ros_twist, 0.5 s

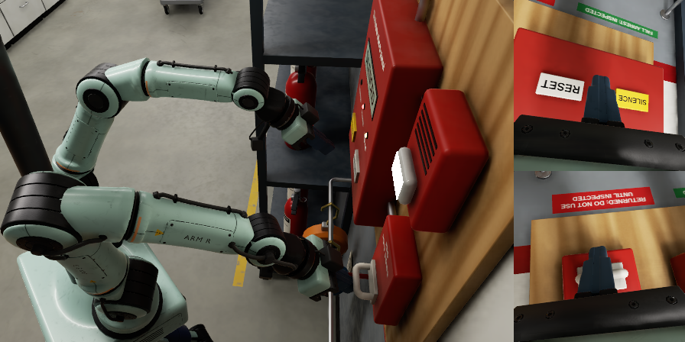R 285 -457 1079, 57 -41 -71, 58 81 0, 0. L 446 -224 1167, 57 -42 -70, 58 81 0, 0. Camera -42 -643 1738, 41 57 -71, 79 -61 -3

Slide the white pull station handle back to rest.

right_twist: {linear: {x: 0.002, y: -0.001, z: 0.076}, angular: {x: 0.00, y: 0.00, z: 0.00}}
right_gripper: {position: 0.000}
left_twist: {linear: {x: -0.035, y: -0.033, z: 0.002}, angular: {x: 0.00, y: 0.00, z: 0.00}}
left_gripper: {position: 0.000}
